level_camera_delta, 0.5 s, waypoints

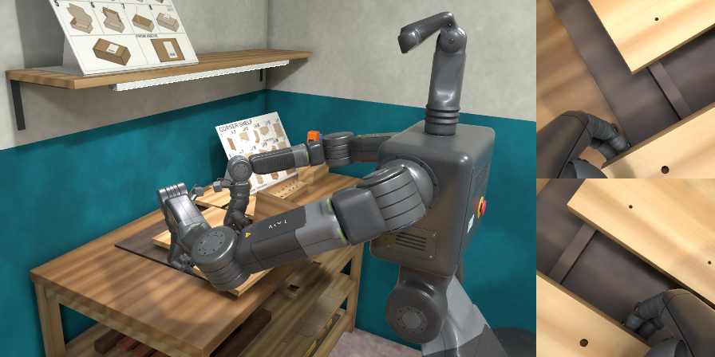R -43 644 1233, 52 75 -41, -63 66 40, 17, tips 15 31 122, 23 65 123, 5 62 124, -10 43 56, -22 42 51. L -148 643 1069, 66 73 -16, 63 -66 -40, 17, tips 17 -31 123, 24 -65 123, 8 -60 124, -10 -43 56, -22 -42 51. Base. Camera 689, 1 34 94, 100 -3 0

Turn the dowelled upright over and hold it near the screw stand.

R490466506502500502483t508547470i498480492m500476485r500501500l501499500 L492465506502500502483t504453471i497519493m497521487r500500500l500500500 B500500500
